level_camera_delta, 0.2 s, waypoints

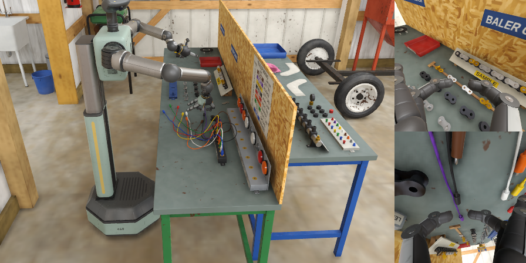R 48 1013 2074, -6 88 46, -99 -9 5, 25, tips 0 -22 129, 23 103 129, 0 21 130, -23 103 129. L -13 830 2644, 70 47 54, 61 -1 -79, 25, tips 0 23 129, 23 -102 129, 0 -20 131, -23 -103 129. Base. Camera 1057, 0 49 87, 100 0 0

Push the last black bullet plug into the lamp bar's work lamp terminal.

R499527500500500500500t500500499i500500500m500500500r500500500 L500500499500500501501t500500500i500500500m500500500r500500500 B500500500
